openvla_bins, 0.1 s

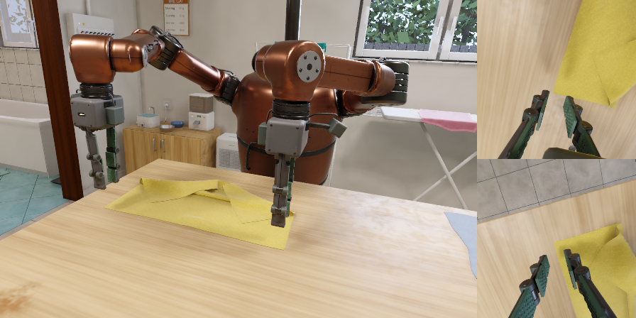R -303 40 716, -4 94 33, 33 -30 89, 30. L 81 98 594, -4 94 32, 33 -30 90, 30. Camera 366, 4 -94 -33

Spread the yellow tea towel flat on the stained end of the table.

128 128 128 128 128 128 56 128 128 128 128 128 128 56
